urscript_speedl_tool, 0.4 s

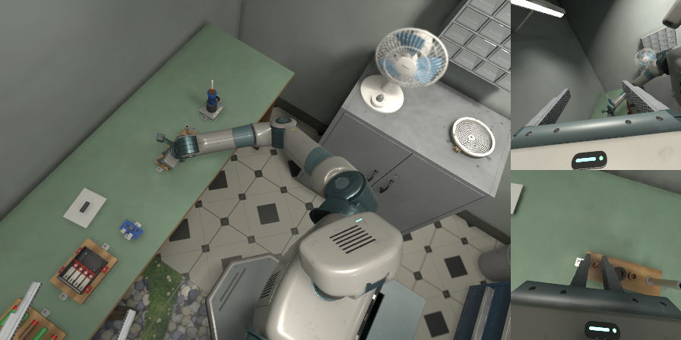R -215 1260 593, -46 86 22, 42 0 91, 27. L -184 564 16, 25 7 97, 91 32 -26, 128. Base. Camera 2094, 12 91 40, 99 -13 0

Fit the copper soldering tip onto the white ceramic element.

speedl(in_tool([0.000, 0.001, 0.000, 0.01, 0.01, 0.01]), a=5) # right
rq_move(255) # right
speedl(in_tool([0.000, 0.001, 0.000, 0.00, 0.00, 0.00]), a=5) # left
rq_move(0) # left
set_base([0.000, 0.000, 0.000])
